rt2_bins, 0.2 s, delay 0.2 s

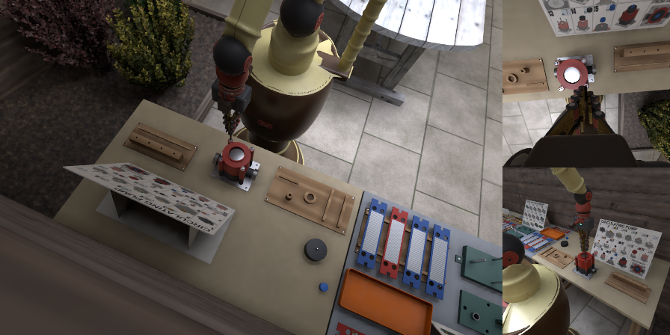R 392 -64 1025, -1 0 -100, -4 -100 0, 4. Base. Camera 827 124 1756, -41 -9 -91, -39 92 8

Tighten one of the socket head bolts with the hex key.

0 127 129 129 128 129 218 255 128 128 128
